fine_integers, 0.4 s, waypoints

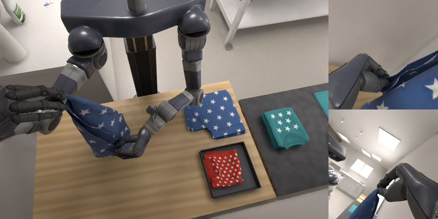R 409 -225 1478, -22 85 -48, -12 46 88, 0, tips 15 41 125, 22 52 126, 9 53 127, -13 47 122, -28 49 109. L 463 -181 1142, -7 -98 -20, -100 8 -2, 0, tips 15 -41 125, 22 -51 126, 4 -47 126, -13 -47 122, -28 -49 110. Base. Camera 645 -47 1852, -39 10 -92, 22 97 1
40923,-22483,147807,3302,-25697,-15288,0,1544,4057,12460,2246,5201,12618,885,5302,12656,-1263,4698,12182,-2796,4911,10944,46335,-18063,114168,12805,-14122,10765,0,1549,-4066,12451,2215,-5080,12585,391,-4727,12555,-1287,-4728,12155,-2804,-4907,10961,0,0,0

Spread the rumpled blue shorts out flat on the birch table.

42316,-24077,147750,1109,-26925,-15334,0,2075,8195,10004,1807,2715,11344,488,3859,11888,-1260,4750,12177,-2786,4908,10944,46424,-14741,115414,13323,-16108,10275,60,2142,-8142,9964,1786,-2692,11383,493,-3515,11837,-1282,-4801,12137,-2715,-4990,10955,-63,-9,-2
